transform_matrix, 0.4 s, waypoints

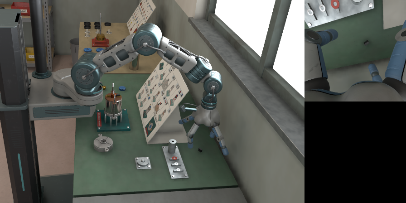R 568 -324 90, -1 0 -100, 90 43 -1, 108, tips 0 -62 158, 124 0 138, 0 64 158, -124 0 138. Base. Camera 32 -1373 919, 25 83 -50, 97 -24 8
matrix: -0.432 0.902 -0.006 0.568 0.902 0.432 0.000 -0.324 0.003 -0.005 -1.000 0.090; gripper: 0.108; thumb: 0.000 -0.062 0.158; index: 0.124 0.000 0.138; middle: 0.000 0.064 0.158; ring: -0.124 0.000 0.138
base: 0.000 0.000 0.000

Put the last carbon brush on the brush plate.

matrix: -0.399 0.917 -0.007 0.581 0.917 0.399 0.000 -0.302 0.003 -0.006 -1.000 0.094; gripper: 0.074; thumb: 0.000 -0.044 0.158; middle: 0.000 0.046 0.158
